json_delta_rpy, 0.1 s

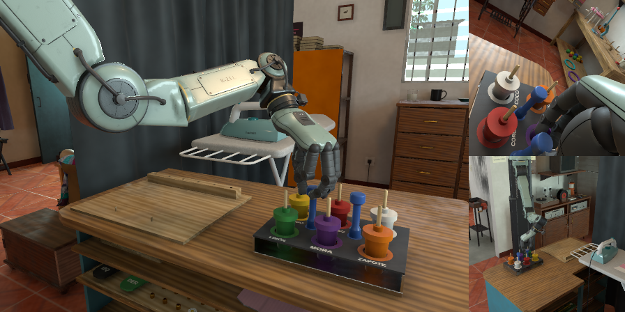R 661 3 131, -2 -2 -100, 15 -99 2, 14, tips 12 39 147, 31 74 150, 7 69 148, -14 52 67. Base. Camera 251 -484 349, 42 87 -23, 90 -44 -1

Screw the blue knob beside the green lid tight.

{"arm": {"position": {"x": -0.2, "y": -0.2, "z": 0.4}, "grip": 0.00, "thumb": {"thumb_x": -7.2, "thumb_y": -8.5, "thumb_z": 3.4}, "index": {"index_x": 1.3, "index_y": 5.2, "index_z": 1.7}, "middle": {"middle_x": -0.1, "middle_y": 1.8, "middle_z": 1.4}}}
